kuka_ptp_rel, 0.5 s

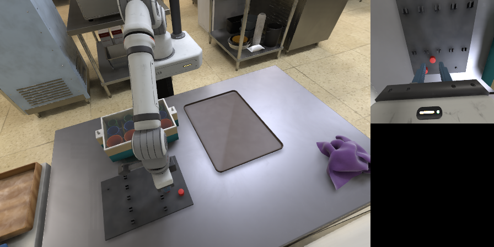R joints 15 59 67 0 54 74, 723 -176 71, 0 0 -100, -100 -1 0, 34. Torso joints 493. Base. Camera 990 -162 649, -62 17 -76, 35 93 -7

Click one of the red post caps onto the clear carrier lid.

PTP_REL {A1 0.03, A2 3.86, A3 -0.47, A4 0.01, A5 -3.40, A6 -0.05}
